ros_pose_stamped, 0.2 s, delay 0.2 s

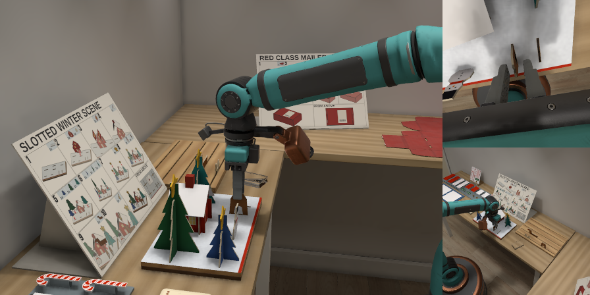R 516 -17 77, 0 0 -100, 26 -97 0, 22. Base. Camera 104 933 548, 41 -85 -33, -90 -43 0
pose: {position: {x: 0.5160, y: -0.0169, z: 0.0772}, orientation: {x: 0.992, y: 0.130, z: 0.000, w: 0.002}}
gripper: {position: 0.0224}
base: {forward: 0.0000, left: 0.0000, turn_left: 0.000}

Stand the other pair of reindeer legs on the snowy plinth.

pose: {position: {x: 0.5494, y: -0.0780, z: 0.1170}, orientation: {x: 0.966, y: 0.259, z: -0.001, w: 0.001}}
base: {forward: -0.0001, left: 0.0002, turn_left: 0.000}
